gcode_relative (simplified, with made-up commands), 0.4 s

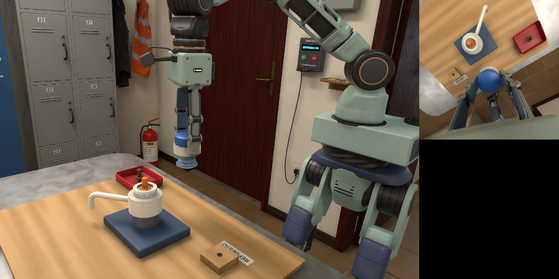R 562 -139 191, 0 1 -100, -32 -95 -1, 58. Camera 978 363 408, -66 -69 -31, -73 68 4

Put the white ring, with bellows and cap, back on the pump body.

G91 G1 X78.1 Y-1.3 Z24.1 A0.4 B-0.1 C12.9 S49.1
